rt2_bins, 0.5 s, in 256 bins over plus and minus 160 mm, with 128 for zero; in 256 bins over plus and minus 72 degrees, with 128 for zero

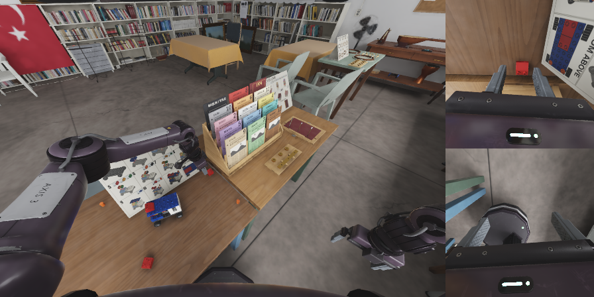R 237 -451 104, -1 0 -100, -63 -77 0, 110. L 599 104 86, 12 -16 -98, 80 60 0, 46. Base. Head 0 46. Camera 136 -2 718, 70 0 -72, 0 -100 0

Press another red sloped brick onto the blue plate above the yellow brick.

0 128 128 128 128 128 128 0 154 103 106 128 128 132 147 128 128 128 128 128
